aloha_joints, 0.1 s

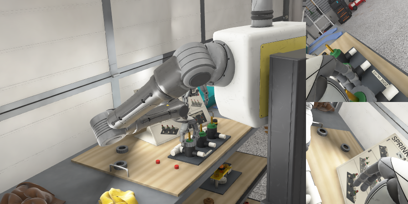R joints 50 59 -60 116 66 -50 10, 606 -160 201, 0 0 -100, 55 84 0, 76, tips 11 5 134, 26 97 136, 7 97 136, -11 43 71. L joints 42 38 -72 120 44 -54 12, 468 -7 92, -1 0 -100, -25 97 1, 61, tips 12 -12 134, 26 -89 135, 6 -89 136, -11 -45 65. Torso joints 839. Base. Camera -700 833 741, 83 -47 -30, -52 -85 -7
[0.732, 0.669, -1.261, 2.089, 0.768, -0.943, 0.202, 0.58, 0.012, -0.012, 0.134, 0.026, -0.089, 0.135, 0.006, -0.089, 0.136, -0.011, -0.045, 0.065, 0.868, 1.033, -1.055, 2.031, 1.144, -0.870, 0.170, 0.74, 0.011, 0.005, 0.134, 0.026, 0.097, 0.136, 0.007, 0.097, 0.136, -0.011, 0.043, 0.071, 0.839, 0.000, 0.000, 0.000]

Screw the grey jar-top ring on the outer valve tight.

[0.539, 0.558, -1.178, 2.129, 0.330, -1.187, 0.638, 0.58, 0.012, -0.012, 0.134, 0.026, -0.089, 0.135, 0.006, -0.089, 0.135, -0.011, -0.044, 0.069, 0.869, 1.033, -1.056, 2.029, 1.143, -0.871, 0.169, 0.73, 0.011, 0.005, 0.134, 0.026, 0.097, 0.136, 0.007, 0.098, 0.136, -0.011, 0.043, 0.071, 0.839, 0.000, 0.000, 0.000]
